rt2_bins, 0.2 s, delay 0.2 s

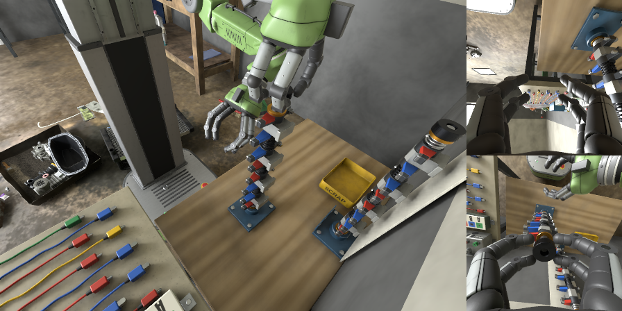R 550 9 1095, 0 0 -100, -18 98 0, 26, tips 19 -21 131, 18 21 130, -18 22 130, -18 -21 130. L 412 13 891, 6 -67 -74, 100 9 0, 50, tips 19 33 147, 18 -33 147, -18 -33 147, -18 33 147. Base. Camera 708 -250 1285, -46 48 -75, 68 74 5

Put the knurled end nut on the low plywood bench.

0 128 128 128 128 128 42 202 128 128 128 128 128 128 128 128 128 128 128 128 128 128 128 128 128 128 155 128 128 128 128 128 128 128 128 128 128 128 128 128 128 128
